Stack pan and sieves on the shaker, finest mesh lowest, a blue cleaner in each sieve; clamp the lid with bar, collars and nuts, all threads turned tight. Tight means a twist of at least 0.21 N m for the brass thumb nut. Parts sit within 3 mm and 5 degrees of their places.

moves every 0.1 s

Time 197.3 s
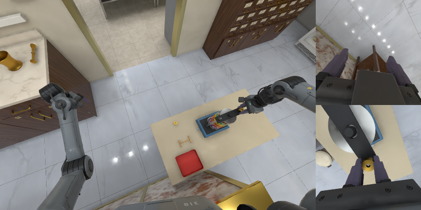C569 R631681310499600500496500600027e641571249 L384674313500600500550500587094e417642234

R500499500500516500500
R500499500500532500500
R500499500500544500500e501498500
R500499500500552500500
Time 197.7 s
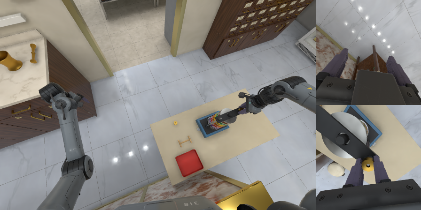C569 R631681310499600500538500593027e641571249 L384674313500600500550500587094e417642234

R500499501500554500500
R500499501500555500500
R500499501500556500500
R500499501500556500500
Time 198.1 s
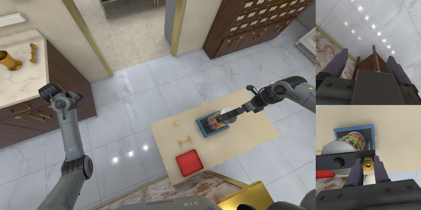C569 R631680310500600501594500533027e641572248 L384674313500600500550500587094e417642234

R500499501500555500500
R500499501500555500500
R500499501500556500500e500499500
R501499501500555500500
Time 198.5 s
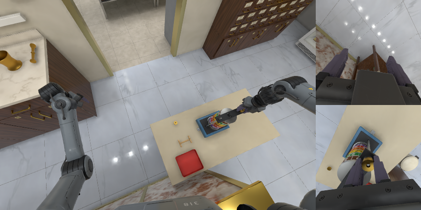C569 R631680310500600501587500450027e641572248 L384674313500600500550500587094e417642234

R501499501500555500500
R501499501500556500500
R501499501500556500500
R501499501500555500500
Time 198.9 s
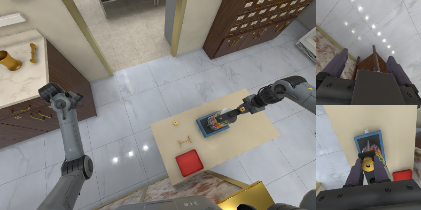C569 R631680310501600500520500402027e641574248 L384674313500600500550500587094e417642234

R501499500500555500500
R501499500500556500500e500499500
R501499500500556500500
R501499500500555499500
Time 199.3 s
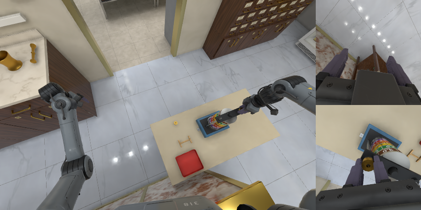C569 R631681310500600500439500421027e641574248 L384674313500600500550500587094e417642234

R501499500500555499500
R501499500500556500500
R501499500500555500500
R500499500500555500500
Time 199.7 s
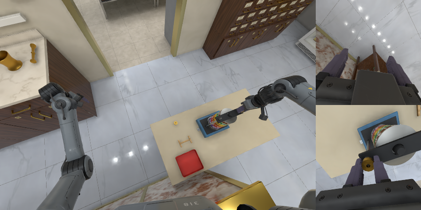C569 R631681310500600499400500493027e641576247 L384674313500600500550500587094e417642234

R500499500500556500500e500499501
R500499500500554500500
R500499500500547500500
R500499500500535500510
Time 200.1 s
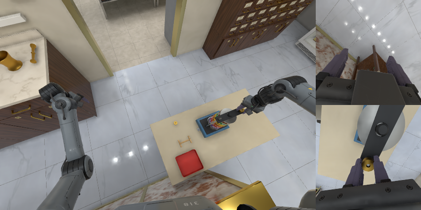C569 R631681310499600499426500567027e641577247 L384674313500600500550500587094e417642234

R500499500500506500500
R500499500500476500500
R500499500500458500500
R500500499500449499500
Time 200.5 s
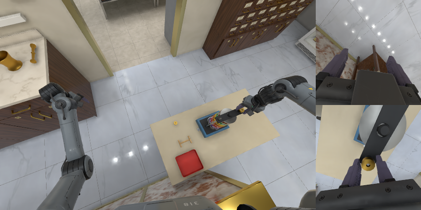C569 R631681310500600499412500548037e641577247 L384674313500600500550500587094e417642234

R500500499500445499500
R500500500500444500500e500495502
R500500501500445500500
R500499501500445500500
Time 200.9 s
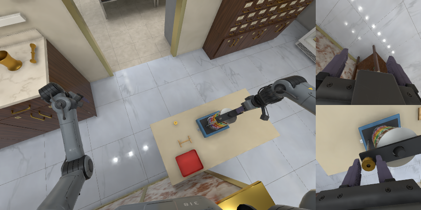C569 R631680311501600500406501466037e641575247 L384674313500600500550500587094e417642234

R500500499499445500500
R500500500500445500500
R500500501500445500500
R500500500500445500500
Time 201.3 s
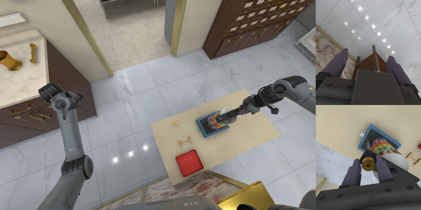C569 R631680310501600500464500407037e641575247 L384674313500600500550500587094e417642234

R500500500500445500500e500494502
R500500500500445500500
R500500501500444500500
R500501499500445500500
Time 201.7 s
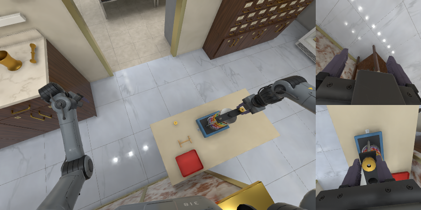C569 R631680311501600500546500411037e641573248 L384674313500600500550500587094e417642234

R500500500500445500500
R500499500500445500500
R500500500500445500500
R500500500500444500500
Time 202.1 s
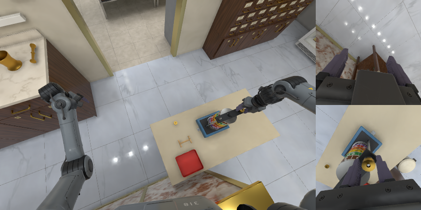C569 R631680310500600501597500476037e641573248 L384674313500600500550500587094e417642234

R500500500500445500500e499494503
R500500500500445500500
R500500500500445500500
R500500499500445500500
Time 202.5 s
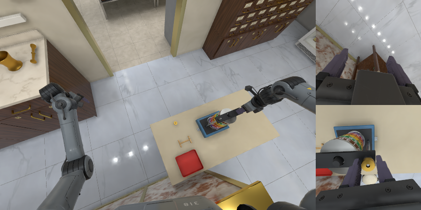C569 R631681310500600500582500557037e641572249 L384675313500600500550500587094e417642234

R500500500500444501500
R500500500500446501463
R499500500500453500500
R500500500500463499500
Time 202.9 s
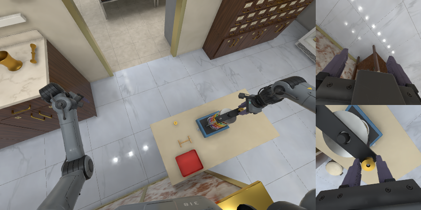C569 R631681310499600500516500599037e641571249 L384675313500600500550500587094e417642234

R500500500500479500500
hold
R500500500500499500500
hold
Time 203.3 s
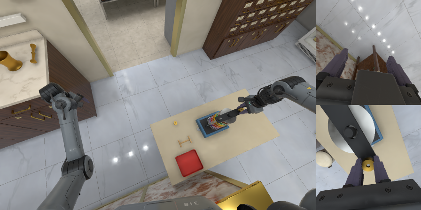C569 R631681310499600500497500600027e641571249 L384675313500600500550500587094e417642234

hold
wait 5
R500501500500516500500
R500501500500532500500e500498500
R500501500500544500500
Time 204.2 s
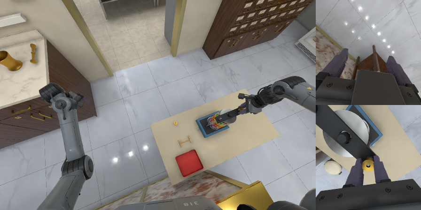C569 R631681310499600500529500596027e641571249 L384675313500600500550500587094e417642234

R500501500500552500500
R500501500500555500500
R500501500500555500500
R500501500500555500500
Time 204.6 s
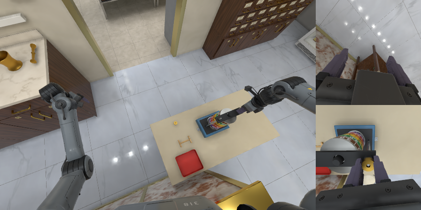C569 R631681310499600501591500542027e641572248 L384674313500600500550500587094e417642234

R500501500500555500500
R500501500500555500500
R500501500500555500500e500499502
R500501500500556500500
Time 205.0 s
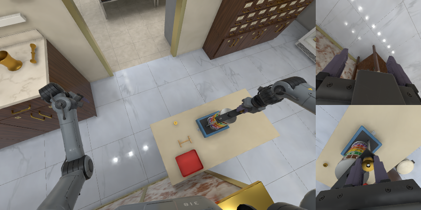C569 R631681310500600501592500460027e641573248 L384674313500600500550500587094e417642234

R500501500500556500500
R500501500500555500500
R500501500500555500500
R500501500500556500500
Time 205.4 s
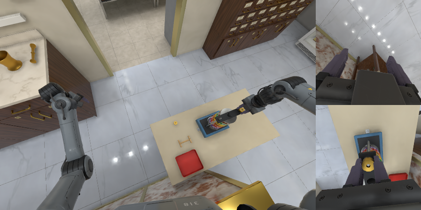C569 R631681310501600501530500405027e641574248 L384674313500600500550500587094e417642234

R501501500500556500500
R500501500500555500500
R500501500500555500500e499500503
R500501500500555500500
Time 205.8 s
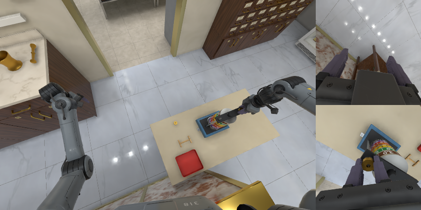C569 R631681310501600500448500415027e641575248 L384674313500600500550500587094e417642234

R500501500500555500500
R500501500500555500500
R500501500500556500500
R500501500500556500500
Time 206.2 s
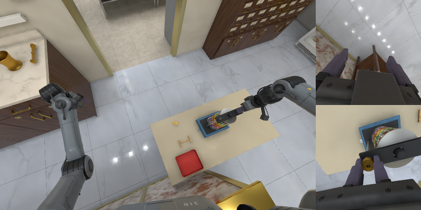C569 R631681310500600499401500483027e641576247 L384675313500600500550500587094e417642234

R500501500500555500500
R500501500500555500500e500500502
R500501500500554500500
R500501500500547500500
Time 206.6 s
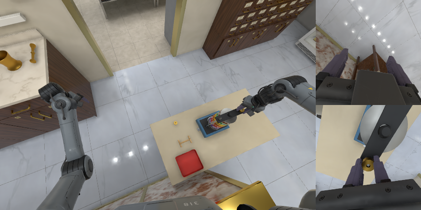C569 R631681310500600499421500561027e641576247 L384674313500600500550500587094e417642234

R500501500500535500510
R500501500500506500500
R500501500500477500500
R501501500500457500500
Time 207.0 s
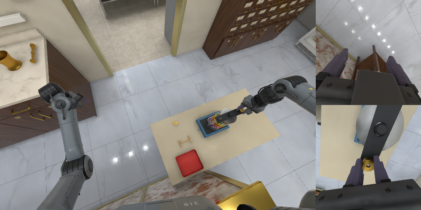C569 R631681310500600499418500557034e641576247 L384674313500600500550500587094e417642234

R501501500500447500500
R500500500500445500500
R499500500500445500500e500495501
R500500500500445500500
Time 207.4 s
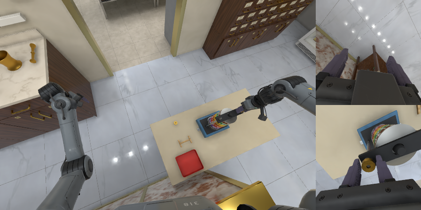C569 R631681310500600499403500476037e641575247 L384674313500600500550500587094e417642234

R500499501500445500500
R500500500500445500500
R500500500500444500500
R500500500500444500500
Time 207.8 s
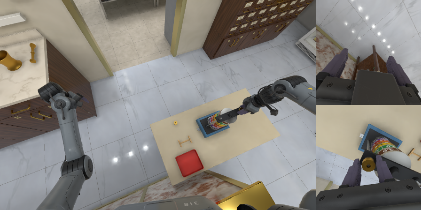C569 R631680310501600500454500411037e641575248 L384673313500600500550500587094e417642234

R500500500500445500500e500496500
R500500500500445500500
R500500501500445500500
R500500500500445500500
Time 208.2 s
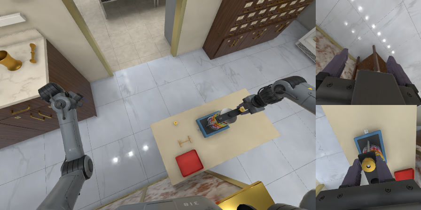C569 R631681310501600500536500407037e641574248 L384674313500600500550500587094e417642234

R500500500501445500500e501496499
R500500500500445500500
R500500500500445500500
R500500500500444500500
